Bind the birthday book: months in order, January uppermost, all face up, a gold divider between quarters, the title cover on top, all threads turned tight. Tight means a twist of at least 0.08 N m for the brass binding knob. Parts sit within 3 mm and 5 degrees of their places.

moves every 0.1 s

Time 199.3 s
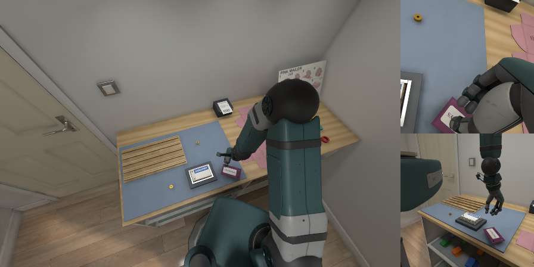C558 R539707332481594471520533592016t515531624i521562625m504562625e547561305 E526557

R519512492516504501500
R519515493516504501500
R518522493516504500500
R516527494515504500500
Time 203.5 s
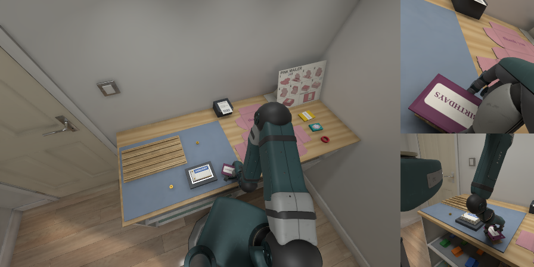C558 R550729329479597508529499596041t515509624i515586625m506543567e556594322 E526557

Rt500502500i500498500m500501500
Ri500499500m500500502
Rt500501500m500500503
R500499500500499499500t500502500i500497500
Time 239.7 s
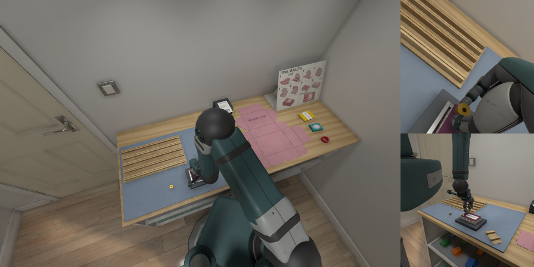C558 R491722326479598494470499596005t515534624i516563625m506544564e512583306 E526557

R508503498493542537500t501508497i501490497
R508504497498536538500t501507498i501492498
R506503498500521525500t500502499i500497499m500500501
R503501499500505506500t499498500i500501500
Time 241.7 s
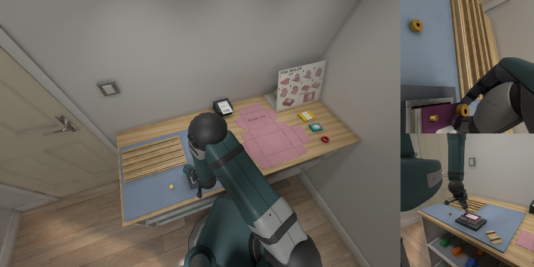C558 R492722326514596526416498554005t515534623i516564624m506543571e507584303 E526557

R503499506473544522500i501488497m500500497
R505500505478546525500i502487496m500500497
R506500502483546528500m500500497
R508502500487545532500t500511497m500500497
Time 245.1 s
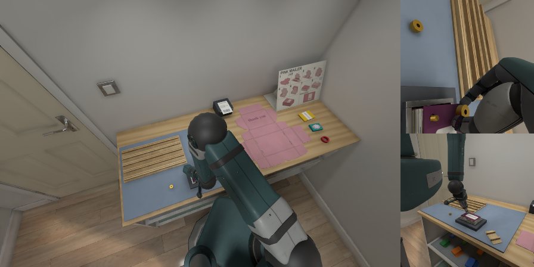C558 R491722326514596526416498554005t514534623i516564625m507544569e507584303 E526557

R504499506472544522500t503507498i500492497m500500497
R506501505478546525500t502508498i501490497m500500497
R507502503483546528500t502510497i502488496m500500497
R508502501487545532500t501511497i502487496m500500497
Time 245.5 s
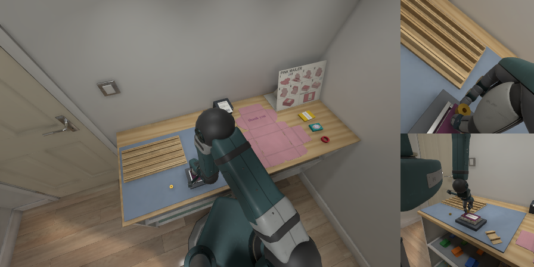C558 R491722326480598495470499595004t516534623i516563625m506544565e512583306 E526557

R509504498493543537500m500501498
R509505497498537538500t500509497i501490497
R507503497500522525500t500503499i500497499m500500501
R504501498500505506500t499499500i500502500
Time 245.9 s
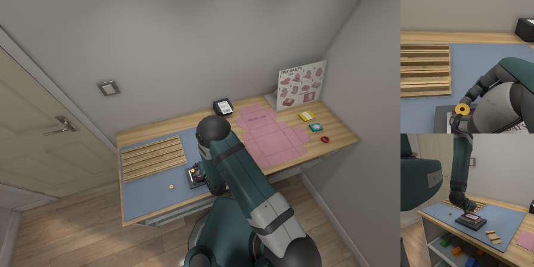C558 R492723326441580507513500599006t518534624i516563625m507544564e512596311 E526557

R501499500500489486500t499498500i500502500
R498497501500476472500
R495497501504466466500
R494498501508458466500t497500500
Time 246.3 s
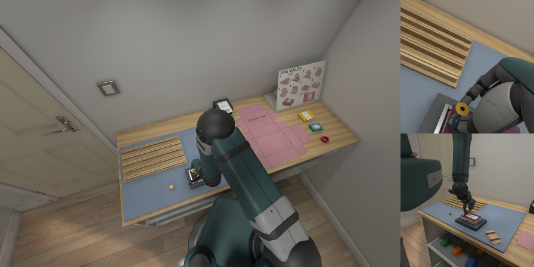C558 R492722326478597495472499596007t519533623i516566625m507544565e512586307 E526557

R494499499513455468500
R495499497517454472500t496495501i499502501m500500509
R496500495523454475500t498495501i499500501m500500506
R498502493528455478500t498499500i499500500m500500508
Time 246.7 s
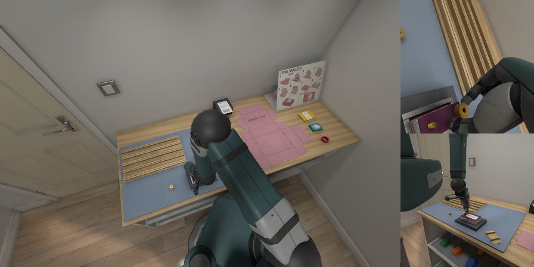C558 R492722326515596524417499555011t515530624i515567626m507543571e509582303 E526557

R499503493532460483500t501508498i501492498m500500502
R500504494533467487500t501511497i501490497m500500497
R500502495523480493500t502514496i502487496m500500497
R500501498508494498500t501513496i502487496m500500497
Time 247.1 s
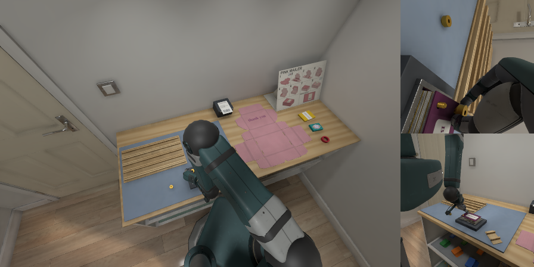C558 R491722325512576564402500518004t516535623i516564625m507544570e503593303 E526557

R500499502489509504500m500500497
R500497505474523509500
R501497506468533514500t501507498i501492498m500500497
R502498506469540518500t501505499i500494499m500500497
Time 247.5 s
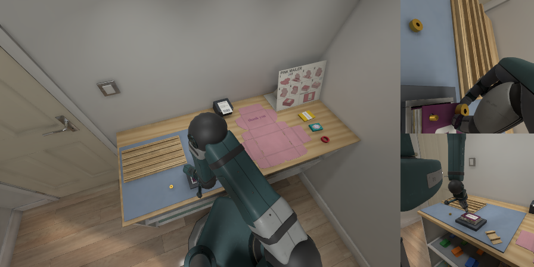C558 R491722326514596526416498554004t515535623i516564625m507544567e507584303 E526557

R503499505473544522500t502507498i501492498m500500497
R505500504477546525500t503508498i501491498m500500497
R506501502483546528500t503510497i502489496m500501498
R507502501488545532500t502511497i501487496
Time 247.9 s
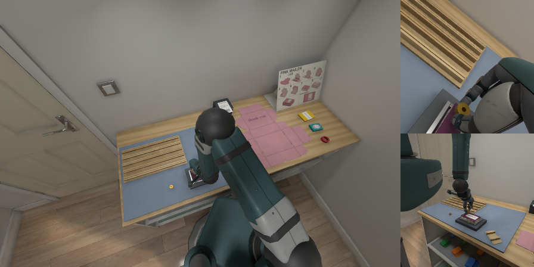C558 R492722326480598495470499595004t515535623i516564625m507544563e512583306 E526557

R508504498493542537500m500501499
R508504497498537538500
R506504498500521525500i502487496
R503503499501507509500
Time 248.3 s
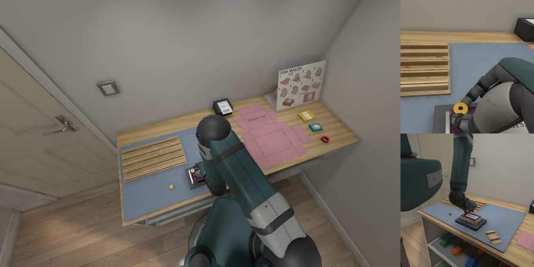C558 R492723326440580507513501599004t517536623i515564625m507545563e512596311 E526557

hold
R501501500500500500500
hold
hold
Rt499508497i501491497
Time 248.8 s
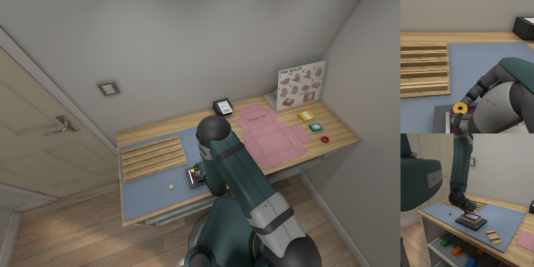C558 R492723326440580508514501599004t517535624i516564625m507545563e512597311 E526557

R500501500500497497500t500503499i501497499
R498500501500487484500t500499500i500501500
R496498502501475472500t500497500i500503500
R494497502504465466500
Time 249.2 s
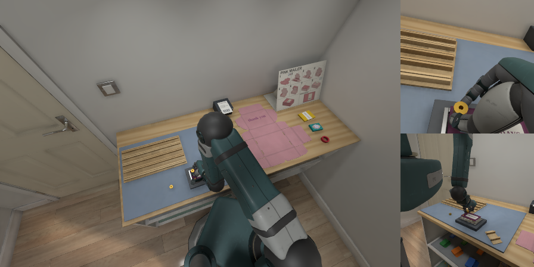C558 R492723326458591499495499600006t519534623i516566625m507545563e512589309 E526557

R493497501508458465500i500501500
R494498499513455468500
R495499497517454472500t496495501i500499501m499499512
R495500496523454476500t498500500i500498500m499499511
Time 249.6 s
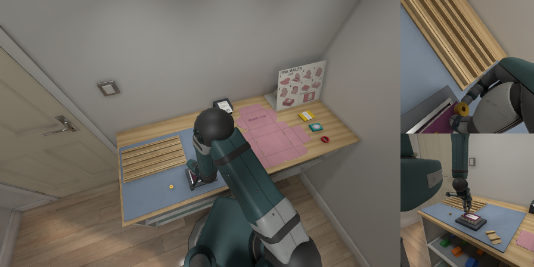C558 R492722326506600506434499575009t517532624i516567625m507544564e510581304 E526557

R497502494528456479500t499507499i501494499m500499506
R499503493532460483500t500514497i501488497m500500497
R500504493533467486500t500511497i501490497m500500497
R500502495523480492500t501512496i502488496m500500497
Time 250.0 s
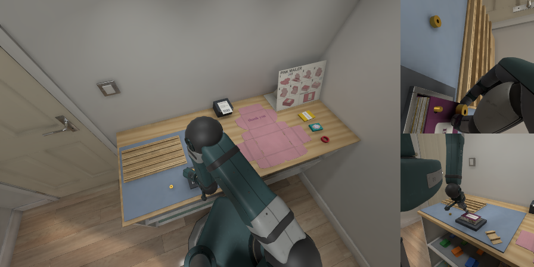C558 R491722326514581557403500524004t516535623i516564625m506543569e504590304 E526557

R500501499508494498500i502488496m500500497
R500500503489509504500t501510497i502489497
R499498505475523509500t500505499i500494499m500500497
R500498506469533514500t500504499i500495499m500500497
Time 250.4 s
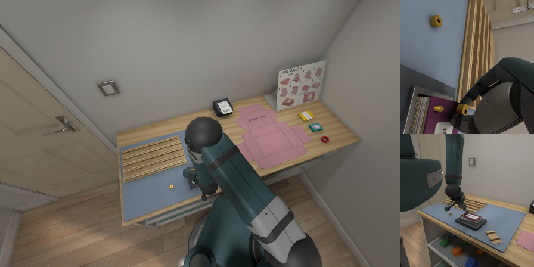C558 R491722326515588546406499534004t515535623i516564625m506543566e505587303 E526557

R502498507469540518500t501506498i500494498
R503499506473544522500t502508498i501491498m500501498
R505500504477546525500t502510497i502490497
R506501502483546528500t501511497i501488497
